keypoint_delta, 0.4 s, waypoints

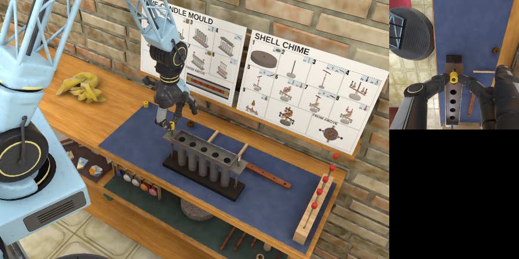R -65 868 927, 0 100 0, 55 0 84, 14, tips 0 -21 176, 30 103 173, 0 17 178, -30 95 176. Camera 1078, 1 70 72, 100 -1 0

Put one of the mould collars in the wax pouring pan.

R500511500508500512493500489t500506498i500505497m500489496r500501500
